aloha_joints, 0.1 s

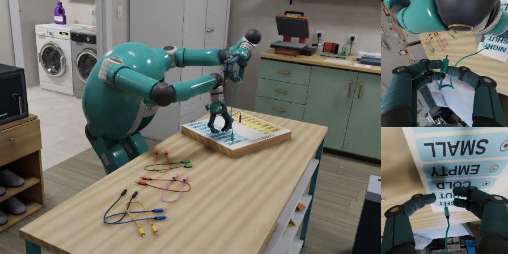R joints 103 39 -68 97 68 -97 8, 549 -43 73, 28 -11 -95, 35 94 0, 29, tips 0 -23 129, 12 22 131, -12 23 130. L joints 113 41 -44 67 113 -83 -54, 572 -55 331, -8 -73 -68, 32 62 -71, 3, tips 0 12 130, 12 -10 132, -12 -5 130. Torso joints 395. Base. Camera 1199 -1539 705, -45 82 -35, 87 49 6
[1.977, 0.712, -0.775, 1.175, 1.978, -1.453, -0.940, 0.02, 0.000, 0.012, 0.130, 0.012, -0.010, 0.132, -0.012, -0.005, 0.130, 1.802, 0.689, -1.180, 1.690, 1.180, -1.686, 0.141, 0.23, 0.000, -0.023, 0.129, 0.012, 0.022, 0.131, -0.012, 0.023, 0.130, 0.395, 0.000, 0.000, 0.000]

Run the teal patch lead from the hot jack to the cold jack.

[1.976, 0.712, -0.775, 1.176, 1.978, -1.453, -0.940, 0.00, 0.000, 0.007, 0.128, 0.012, -0.001, 0.126, -0.012, -0.005, 0.130, 1.802, 0.689, -1.181, 1.690, 1.179, -1.686, 0.142, 0.23, 0.000, -0.023, 0.129, 0.012, 0.022, 0.131, -0.012, 0.023, 0.130, 0.395, 0.000, 0.000, 0.000]
